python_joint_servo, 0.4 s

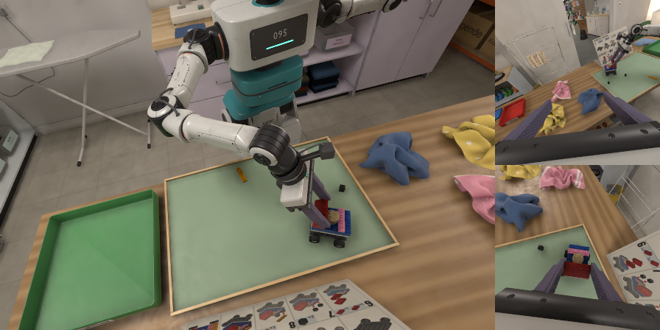R joints 86 36 -75 73 -88 71 -18, 645 -148 129, 32 41 -85, 80 -60 1, 62. L joints -11 81 82 121 -66 97 4, 333 368 410, 77 -34 -54, -48 -87 -13, 128. Torso joints 323. Base. Camera 815 -379 674, -57 18 -80, 41 91 -9
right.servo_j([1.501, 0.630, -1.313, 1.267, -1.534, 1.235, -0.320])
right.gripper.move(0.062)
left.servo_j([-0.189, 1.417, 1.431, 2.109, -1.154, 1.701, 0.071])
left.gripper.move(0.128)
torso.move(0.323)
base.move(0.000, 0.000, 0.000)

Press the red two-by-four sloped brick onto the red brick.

right.servo_j([1.477, 0.613, -1.333, 1.242, -1.549, 1.229, -0.331])
right.gripper.move(0.052)
left.servo_j([-0.194, 1.423, 1.424, 2.106, -1.158, 1.694, 0.070])
torso.move(0.322)
